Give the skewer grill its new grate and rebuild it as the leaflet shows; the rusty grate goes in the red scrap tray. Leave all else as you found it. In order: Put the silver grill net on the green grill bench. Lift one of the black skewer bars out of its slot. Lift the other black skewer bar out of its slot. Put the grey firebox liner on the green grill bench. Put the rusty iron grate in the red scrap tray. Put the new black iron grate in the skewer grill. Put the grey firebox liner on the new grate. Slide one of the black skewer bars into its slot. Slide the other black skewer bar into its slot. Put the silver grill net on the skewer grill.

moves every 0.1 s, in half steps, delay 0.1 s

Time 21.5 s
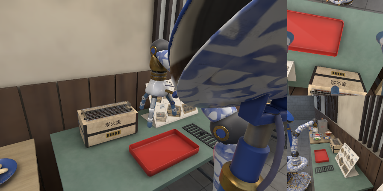C523 R516583400500600500403500477142t500418647i571541647m429541647e562561347

hold
R500498500
R500492500e500492500
R500482500e500482500
R500474500e501472498
R500466500e501464498
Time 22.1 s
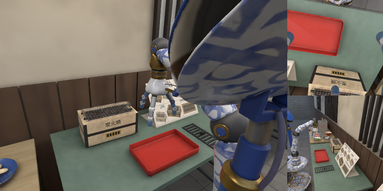C523 R515581400500600500403500477142t500418647i571541647m429541647e562560348

R500458500e500458500
R500452500e499456504
R500446500e496458507
R502446501e496458505
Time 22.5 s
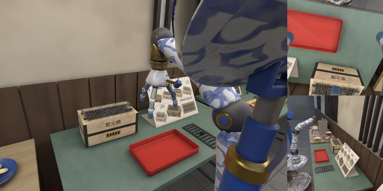C523 R515572400500600500403500477142t500418647i571541647m429541647e561551348

R500454500e498458499
R500460500e501458498
R500458500e500458500
R500456500e500458500
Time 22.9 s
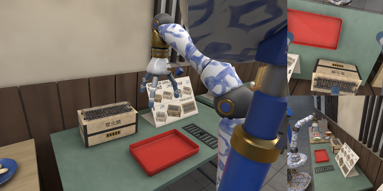C523 R515562400500600500403500476142t500418647i571541647m429541647e561542348

R500458500e501456498
R500458500e503456499
R500456500e500456500
R500454500e499458502
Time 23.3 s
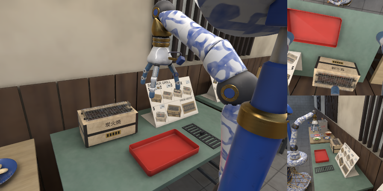C523 R515553400500600500403500476142t500418647i571541647m429541647e561533348

R500456500e500458500
R502460501e503458499
R500460500e500458500
R500458500e500458500
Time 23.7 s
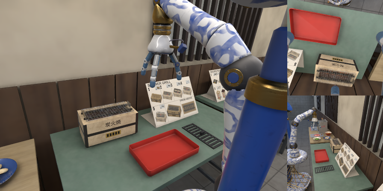C523 R515543400500600500403500477142t500418647i571541647m429541647e561524348

R500456500e500458500
R500458500e501458498
R500460500e501458498
R500460500e501458498
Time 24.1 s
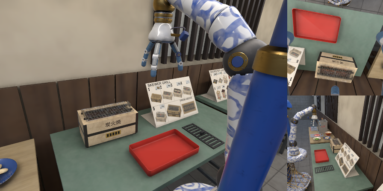C523 R515534400500600500403500477142t500418647i571541647m429541647e561515348

R502456501e500458500
R500458500e500458500
R500458500e500458500
R500458500e500460500
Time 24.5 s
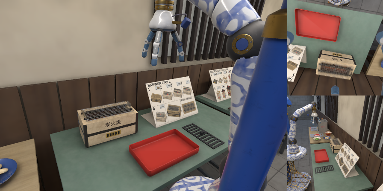C523 R515525400500600500403500477142t500418647i571541647m429541647e561506348

R500456500e500458500
R500460500e503456499
R500462500e503456497
R500466500e504456495
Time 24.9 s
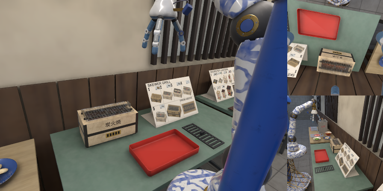C523 R515517400500600500403500477142t500418647i571541647m429541647e561497348

R500474500e504464495
R502482501e503478497
hold
R500498500
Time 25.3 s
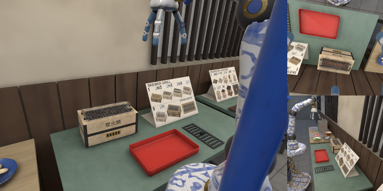C523 R516511400500600500403500477142t500418647i571541647m429541647e562489347

hold
hold
R509512511499500502500t500502500i499499500m501499500
R519530525499500504500t500507500i494497500m506497500
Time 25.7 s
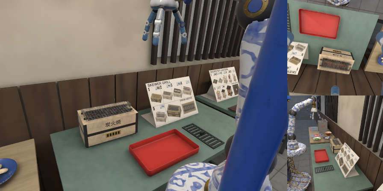C523 R516511400500600500403500476142t500418647i571541647m429541647e562489347

R533550542498502508500t500512500i490494500m510494500
R541566555499502510500t500511500i490495500m510495500
R545572561499502510500t500509500i491495500m509495500
R547574564499502510500t500506500i491495500m509495500
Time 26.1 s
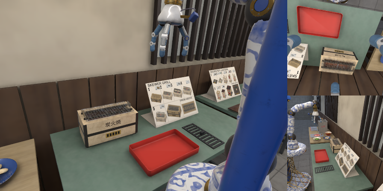C523 R524525411493600498403493478120t500432647i559534647m441534647e566489346

R548578566501502511500t500505500i491494500m509494500
R548578566501502511500t500505500i491495500m509495500
R548578564499502510500t500506500i491495500m509495500
R548578564499502510500t500507500i491495500m509495500
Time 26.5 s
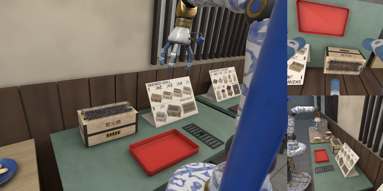C523 R533540424486599496403486479102t500438647i550529647m450529647e567489348

R548580566499502510500t500508500i490494500m509494500
R548578566501502511500t500508500i490494500m510494500
R548578566501502511500t500508500i490494500m510494500
R548578564499502510500t500508500i489494500m511494500
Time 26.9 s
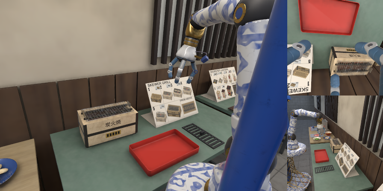C523 R543557437478597495405477481078t500447647i538522647m461522647e566491358

R548580566499502510500t500509500i489494500m511494500
R548580566501502511500t500512499i489493499m511494499
R548580566501502511500t500512499i489493499m511493499
R546578565499502510500t500512500i490494500m510494500
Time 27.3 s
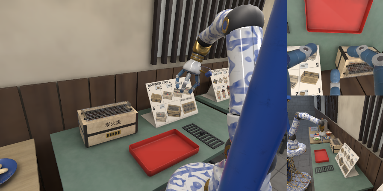C523 R553574451470595494406469482051t500460647i526515647m474515647e567497373

R544576565499502510500t500512500i496498500m504498500
R541572560499502510500t500511500i496498500m504498500
R534556545501500509500t500506500
R522538530t500505498i490494496m511494496
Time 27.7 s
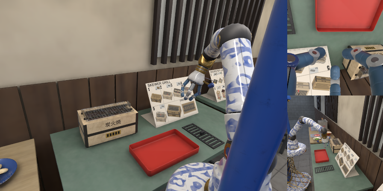C523 R562590464463593492409462484031t500474646i519511647m481511647e571508390

R510518516501502503500t500502500i499500500m501499500
Rt500502499i498499499m502499499
Rt500509497i491495495m509495495
Rt500500501i503501501m497502501
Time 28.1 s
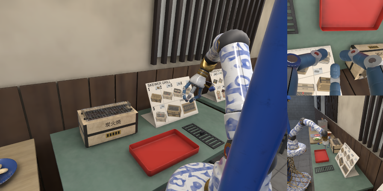C523 R564593467461592493409461484019t500479645i513508645m487508645e574512394

Rt500499501i501501501m499501501
Rt500503499i497498499m503498499 B504501505
Rt500501501i504502502m496502502 B511502514
B519504523
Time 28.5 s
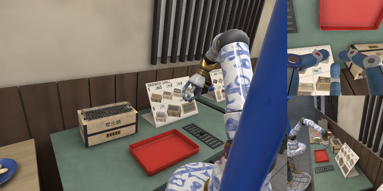C523 R563593467461592493410461483015t500481645i512507644m488507644e573512395

B525505531
Ri503502501 B531507538
B536508545
B538509548
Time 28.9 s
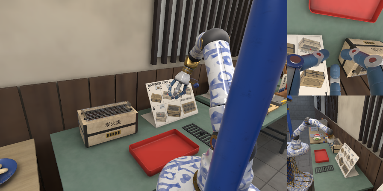C523 R539593478462592488412461473024t500480647i517510647m483510647e557512407

B539509549
B539509549
B537508546
R501500498 B534507542
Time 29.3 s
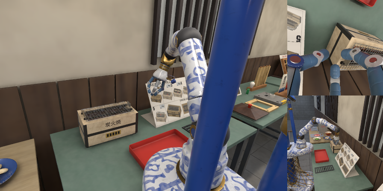C523 R509593486465592483417461461024t500480647i518510647m482510647e538512418

B529506535
B522505527
B514503517
B507501508
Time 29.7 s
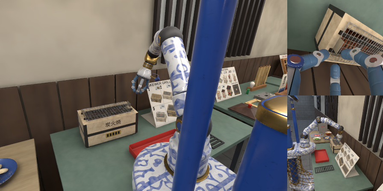C523 R491593488466592480420461454025t500480647i518510647m482510647e525512424

hold
hold
hold
hold
hold
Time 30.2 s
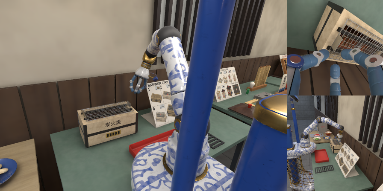C523 R491593489466592480421461453025t500480647i518510647m482510647e525512424

E499501
E483507
E455518
E425530
E407538
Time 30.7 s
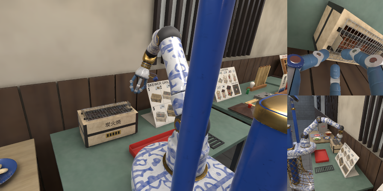C523 R491593489466592480421461454025t500480647i518510647m482510647e525512424

E412536
E438526
hold
hold
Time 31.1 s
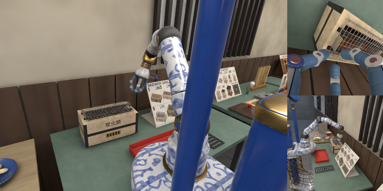C523 R491593489466592480421461454025t500480647i518510647m482510647e525512424

hold
hold
hold
hold
R489510494
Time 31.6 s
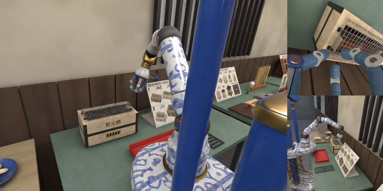C523 R491593489466592480421461454025t500480647i518510647m482510647e525512424

R476520489
R463530482500498500500
R457540479
R465544480
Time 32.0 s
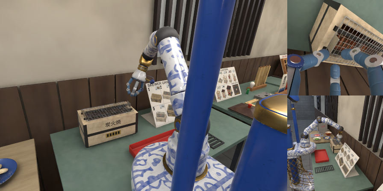C523 R484600485466592480421461453025t500480647i518510647m482510647e522512424

R476544487
R489544494
R496540499
R502532502
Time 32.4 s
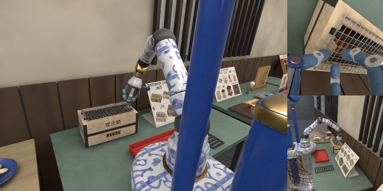C523 R481608483466592479421460453025t500480647i518510647m482510647e520514425

R504524503
R502512500
hold
hold
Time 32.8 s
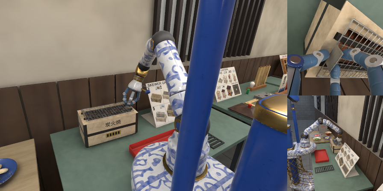C523 R481612484466592480421461453025t500480647i518510647m482510647e520516427

hold
Rt500510500i489493496m511494496
Ri486492492m514492492
Rt500510500i486492492m514492492
Rt500507499i487492491m513492491
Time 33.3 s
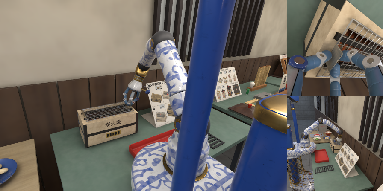C523 R481612484466592480421461453006t500487648i508505643m492506643e520516427

Rt500512497i488491490m512491490
Rt500516495m511490491
Rt500517494i489491491
R500500500t500520490
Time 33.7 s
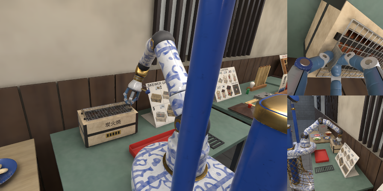C523 R481612484467592480421461453003t500489649i506506642m494506642e520516427

Rt500522487i490490491
Rt500520487
hold
hold
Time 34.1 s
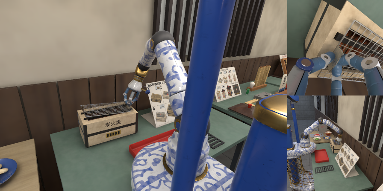C523 R481612484467592480421461453002t500491648i506507642m494507642e520516427

hold
hold
hold
R500498500
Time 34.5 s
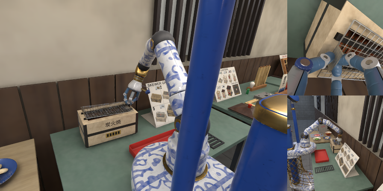C523 R481612484467592480421461453002t500491648i506507642m494507642e520516427

hold
hold
R500480500
R500460500
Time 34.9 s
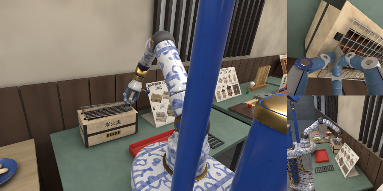C523 R481612484467592480421461453002t500491648i506507642m494507642e519516427

R500442498
R502436490
R506444471500496500500
R511458447500494500500
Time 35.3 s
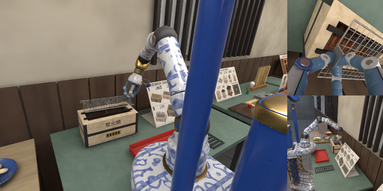C523 R481599481467592480421462452002t500491647i506507642m494507642e522510421

R514470423498492502500
R515480407498490502500e515452436
R515488401498488500500
R513496397498488500500
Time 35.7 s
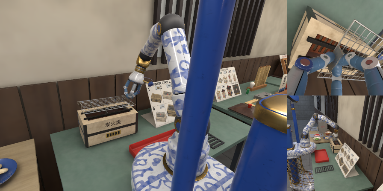C523 R484595465468592479424462448002t500491647i506507642m494507642e524502411

R511512398498488500500
R506526401498486500500
R498546412498486500500
R490564422498486500500
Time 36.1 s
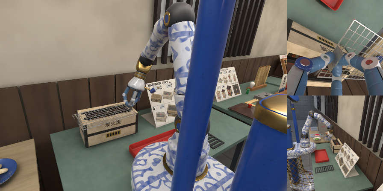C523 R485599444470593476429462441002t500491647i506507642m494507642e528494398

R484578439498486500500
R479588455498486500500
R476592468498488502500
R473596474498490502500
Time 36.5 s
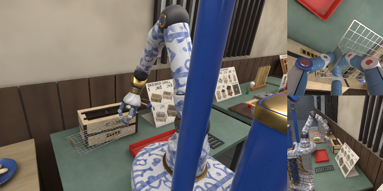C523 R482616432474592473435462434002t500491647i506507642m494507642e525496400

R473590480500492500500
R477582481500492500500e458544546
R484562487500494502500
R488542491500496502500
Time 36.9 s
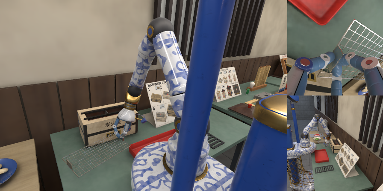C523 R476635427476592470439462430002t500491647i506507642m494507642e516505412

R495520497
hold
hold
R500498500
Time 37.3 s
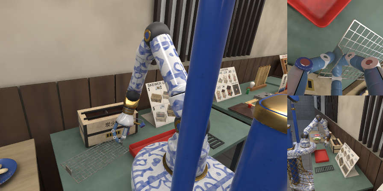C523 R475639427476592470440462429002t500491647i506507642m494507642e513509415

R500502500
R500518500502500500500
R500536502502500498500
R498546502504502499500
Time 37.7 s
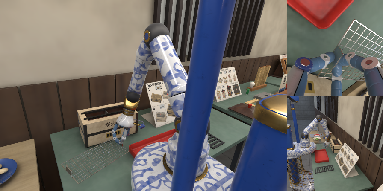C523 R475642427476593471440463429002t500491647i506507642m494507642e513510416

R498544500504502499500
R500536500
R500526502
R500514500
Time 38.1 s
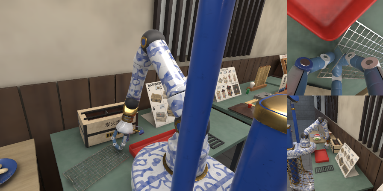C523 R475651427477594473439465429002t500491647i506507642m494507642e510515421

hold
hold
R500500498500500500500t500501500i492492494m508492494
Rt500501500i498497498m502497498
Rt500500499i501500500m499500500
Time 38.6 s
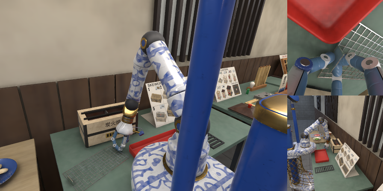C523 R475652427477594474439465429003t500491647i506507642m494507642e510517422

R502502500t500500499i502501500m498501500
Rt500499499i502501500m498501500
Rt500498500i502501500m498501500
Rt500493500i507503501m493503501
